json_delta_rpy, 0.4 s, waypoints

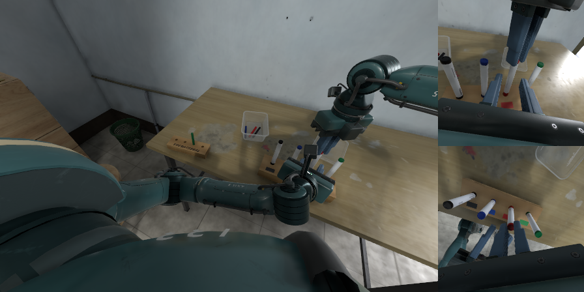R 512 -85 160, 0 0 -100, 56 -83 0, 12. L 474 -73 129, 91 -24 -34, -25 -97 -1, 32. Base. Camera 101 36 495, 62 31 -72, 45 -89 0

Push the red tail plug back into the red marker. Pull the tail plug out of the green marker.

{"right": {"position": {"x": -0.1, "y": -0.3, "z": -0.5}, "rotation": {"roll": -0.1, "pitch": -0.1, "yaw": 0.0}, "grip": 0.00}, "left": {"position": {"x": 0.4, "y": -33.2, "z": 0.9}}, "base": {"forward": 0.0, "left": -0.1, "turn_left": 0.0}}
